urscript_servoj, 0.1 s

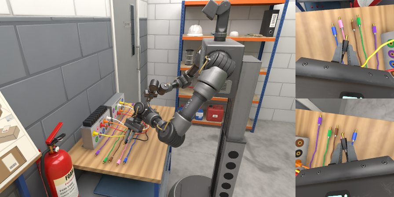R joints 25 30 -54 99 45 -100 69, 531 -332 105, 32 -41 -85, -90 -42 -13, 15. L joints 30 25 -62 98 36 -104 85, 528 261 102, 32 41 -86, 90 -42 13, 15. Torso joints 906. Base. Camera 211 1126 771, 20 -90 -40, -98 -22 0
servoj([0.4405, 0.5219, -0.9353, 1.7263, 0.7819, -1.7409, 1.2125]) # right
rq_move(220) # right
servoj([0.5242, 0.4421, -1.0824, 1.7098, 0.6239, -1.8171, 1.4919]) # left
rq_move(220) # left
set_torso([0.906])
set_base([0.000, 0.000, 0.0000])

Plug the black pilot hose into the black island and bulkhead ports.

servoj([0.4272, 0.4580, -0.8301, 1.7024, 0.7149, -1.6763, 1.0179]) # right
rq_move(255) # right
servoj([0.5468, 0.3611, -1.0476, 1.6631, 0.5543, -1.7680, 1.3527]) # left
rq_move(255) # left
